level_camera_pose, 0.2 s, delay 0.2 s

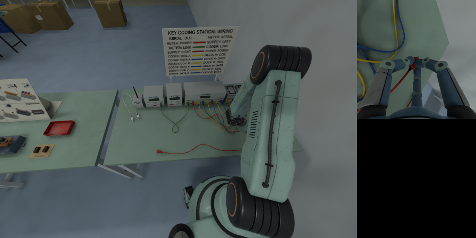R 487 698 389, 75 66 7, 40 -36 -84, 7, tips 0 -14 146, 4 3 141, -12 9 146. Base. Head -11 56. Camera 767, 0 83 55, 100 0 0
R622674347575566507540464416007t500500500i500500500m500500500 B500500500 E500500

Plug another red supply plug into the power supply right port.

R597669357570565529562463431000t500515492i495497497m516481486
